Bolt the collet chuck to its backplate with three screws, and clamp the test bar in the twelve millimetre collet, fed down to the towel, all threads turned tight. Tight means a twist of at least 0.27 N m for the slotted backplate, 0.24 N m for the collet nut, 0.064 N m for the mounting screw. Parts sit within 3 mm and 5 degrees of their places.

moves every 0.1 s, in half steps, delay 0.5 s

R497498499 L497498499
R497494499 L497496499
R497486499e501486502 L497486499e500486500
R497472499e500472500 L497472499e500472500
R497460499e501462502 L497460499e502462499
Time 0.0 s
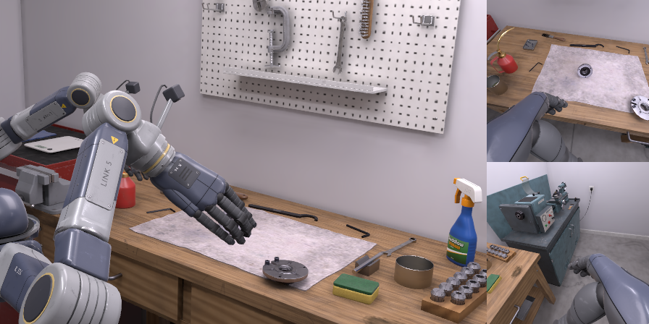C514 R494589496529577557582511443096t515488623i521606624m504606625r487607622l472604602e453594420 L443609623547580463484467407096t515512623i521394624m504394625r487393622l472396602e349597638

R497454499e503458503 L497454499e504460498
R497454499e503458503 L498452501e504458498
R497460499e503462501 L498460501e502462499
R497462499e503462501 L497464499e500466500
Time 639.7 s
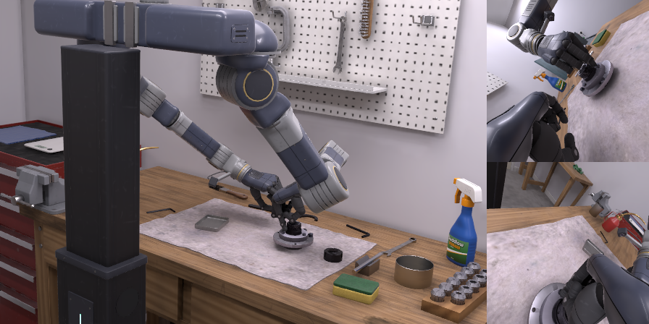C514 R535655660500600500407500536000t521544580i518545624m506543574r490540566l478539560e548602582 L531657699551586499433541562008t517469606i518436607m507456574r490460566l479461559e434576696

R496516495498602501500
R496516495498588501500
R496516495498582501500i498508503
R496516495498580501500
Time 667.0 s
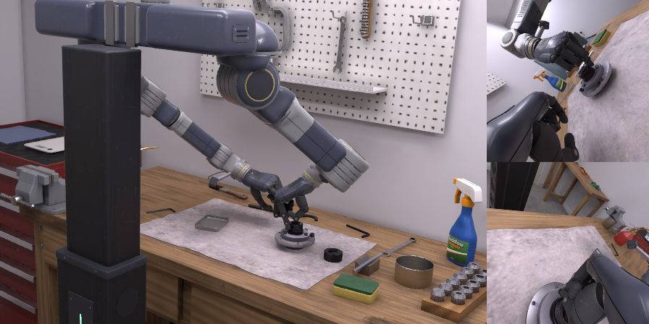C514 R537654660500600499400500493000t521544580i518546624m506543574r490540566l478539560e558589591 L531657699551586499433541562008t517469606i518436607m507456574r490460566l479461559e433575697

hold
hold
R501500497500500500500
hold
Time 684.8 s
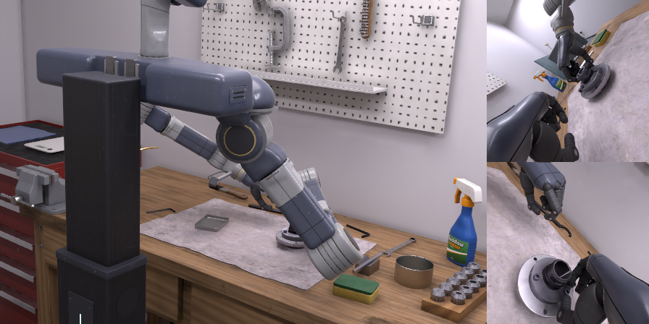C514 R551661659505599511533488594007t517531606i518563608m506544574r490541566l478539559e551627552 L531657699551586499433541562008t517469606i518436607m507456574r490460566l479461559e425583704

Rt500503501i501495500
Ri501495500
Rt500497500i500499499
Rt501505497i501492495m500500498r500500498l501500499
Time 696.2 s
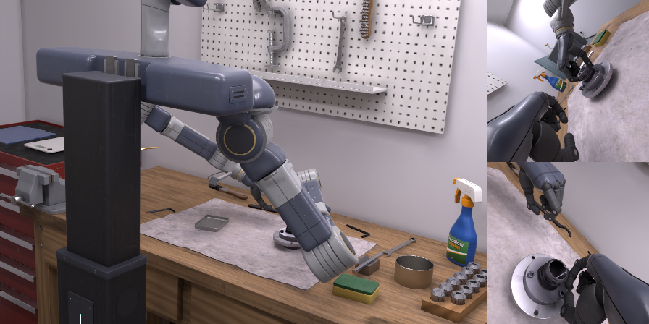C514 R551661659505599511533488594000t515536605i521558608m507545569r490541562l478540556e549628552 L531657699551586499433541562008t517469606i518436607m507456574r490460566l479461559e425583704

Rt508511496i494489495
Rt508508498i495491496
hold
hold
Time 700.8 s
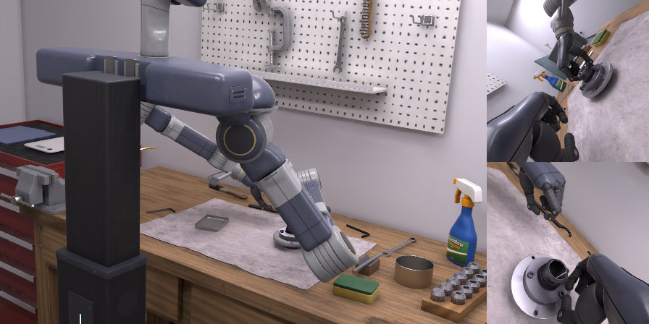C514 R552661659504599511532488594002t517531606i519553608m507543574r490540566l479539560e549628552 L532657699551586499433541562008t517469606i518436607m507456574r490460566l479461559e426583704

R497502499i501494498m500500497r500500497l501500498
R497502499t502507497m500500497r500500497l500500498
Rt502508497i501493497m500500497r500501497l500500498
Rt502509496i501494496m500500497r500501497l500500498
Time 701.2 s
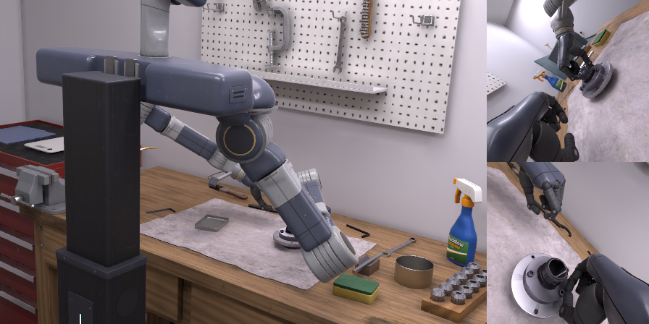C514 R552661659505599512533488594000t517537604i520549605m507543571r490540563l479539557e549628551 L531657699551586499433541562008t517469606i518436607m507456574r490460566l479461559e425583704

Rm500500497l500501498
Rt502509496m500501498r500501498
R499504498m500501498l500501499
Rr500501499l500501499
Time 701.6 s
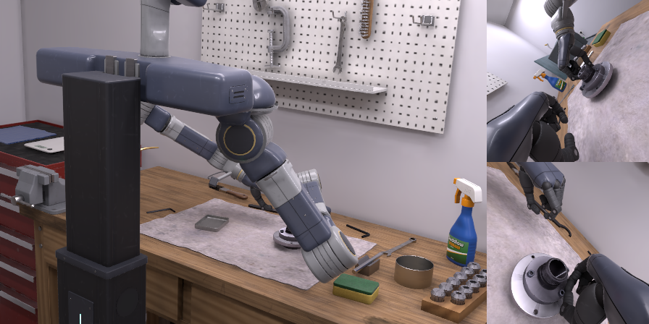C514 R552662659505599512533487594000t517538605i520549606m507544567r490540560l479540554e549628551 L531657699551586499433541562008t517469606i518436607m507456574r490460566l479461559e425583704

R499502498r499502499l500501499
Ri501493496
hold
hold
R499498498t502507497i501495497
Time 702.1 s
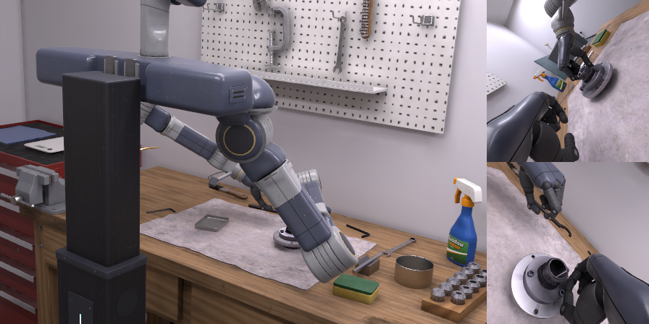C514 R552662659504599512532487594000t517539605i520549606m507545563r490541557l478541552e549628551 L531657699551586499433541562008t517469606i518436607m507456574r490460566l479461559e426583704

Rt501501499i499502499m500499504r500500503l501499503
Rt501494502i498511501m499499509r501497505l501497505
R497500499t501491502i498514502m499499507r500498509l501498507
Rt501491502
Rt500492501i499505500m500500502r500500504l500500503
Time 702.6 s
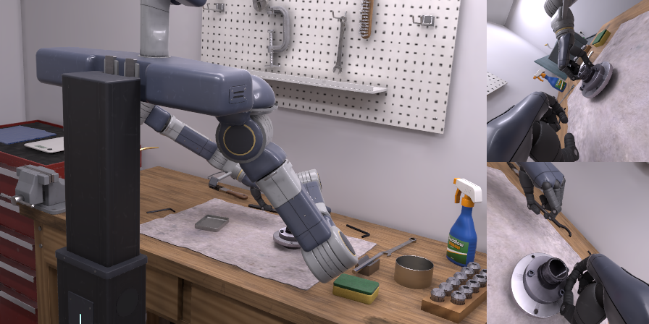C514 R552662659504599512532488594000t517539605i520549606m507545563r490543556l478542551e549628551 L531657699551586499433541562008t517469606i518436607m507456574r490460566l479461559e426583704

Rt501494501m500500502r500500502l500500502
Rm500500502
Rm500500502
Rt500501500i500498500
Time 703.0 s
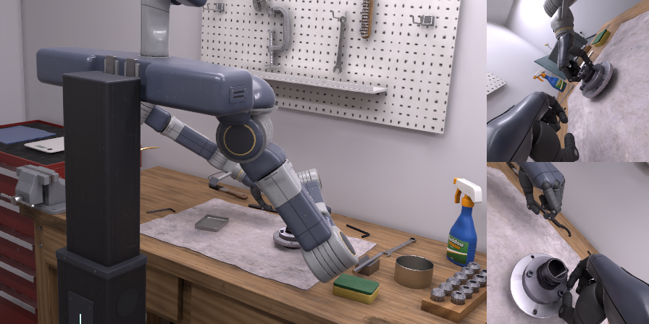C514 R552661659505599512533488594004t517533606i518562608m506543571r490541564l479539558e549628551 L531657699551586499433541562008t517469606i518436607m507456574r490460566l479461559e425583704

Rt500505498i501496498m500501499r500500498l500500498
Rm500500497r500500497l501500497
Rt500501500i499502501m500500501r500499500l501500500
Ri499503502m500500502r500500502
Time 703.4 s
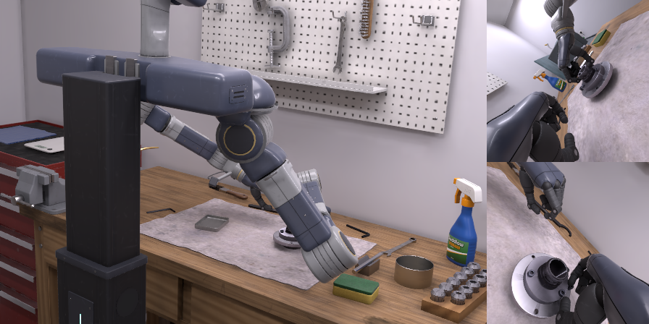C514 R552662659505599511533488594011t518527607i518564607m506543573r490541566l479539560e549628551 L531657699551586499433541562008t517469606i518436607m507456574r490460566l479461559e425583704

Rt501500501r500500502l500500502
hold
Rm500500501
hold
hold
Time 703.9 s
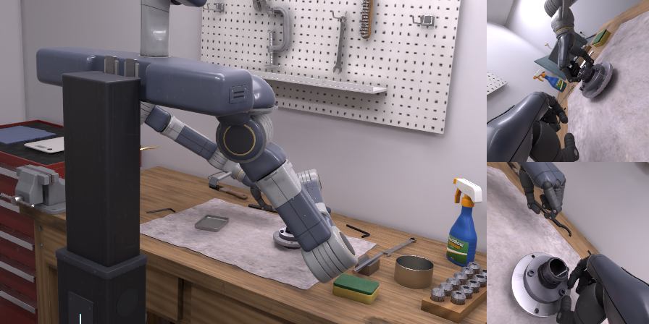C514 R552662659505599512533488594008t517530606i518562607m506543573r490540565l479539558e549628551 L531657699551586499433541562008t517469606i518436607m507456574r490460566l479461559e425583704

Rt501501500
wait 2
R499496498500496500500
R499490498498492501500t501501499
R501482497498486501500
R501474497496480502500
R501462497494476500500
R501456497494472500500
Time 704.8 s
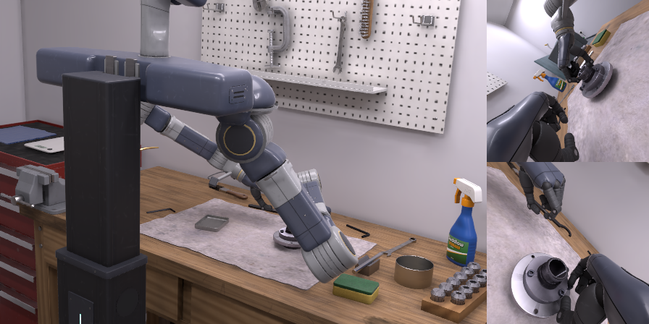C514 R552661659505599512533488594008t517530607i518564608m506543574r490540566l479539560e549628551 L531657699551586499433541562008t517469606i518436607m507456574r490460566l479461559e425583704

R500454500496472502500
R498456501496478502500
R496464502496484502500t499499501
R496476502498490501500e520474511
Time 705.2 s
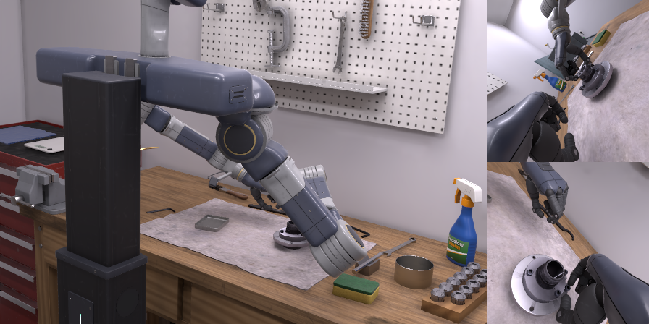C514 R552658659503599510522490597007t518531606i518564608m506543574r490540566l479539560e554624551 L531657699551586499433541562008t517469606i518436607m507456574r490460566l479461559e425583704

R496488502
R497496499
hold
hold
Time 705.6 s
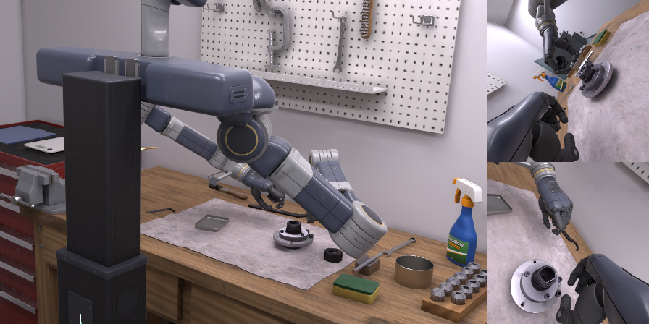C514 R552648659501600506503494600007t518531606i518564608m506543574r490540566l479539560e563614554 L532657699551586499433541562008t517469606i518436607m507456574r490460566l479461559e425583704

hold
Rt512506502i500505503m500500502r500500501
Rt535522499i497535510m498512532r500498514l500499504
Rt545540489i505564500m497556551r497523546l497507529
Rt534552475i506562489m498600527r492575547l488541544
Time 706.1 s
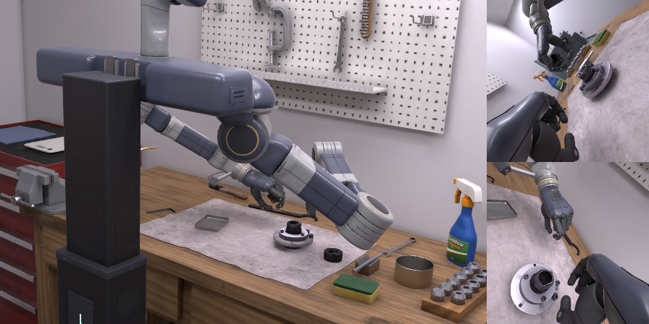C514 R552645659500600506499494600008t517530607i518564608m506543574r490540566l479539560e566611555 L531657699551586499433541562008t517469606i518436607m507456574r490460566l479461559e425583704

R497498499500498500500t506552468i508541480m500594492r493603511l479576523
Rt493535474i506517487l485573494
R499498498500500500500t493516486i504504496m501511491r500525487l494536486
Rt495502500i499489510m500493506r500502499l499512491
Rt495486511i492461526m499453521r501479513l500496503
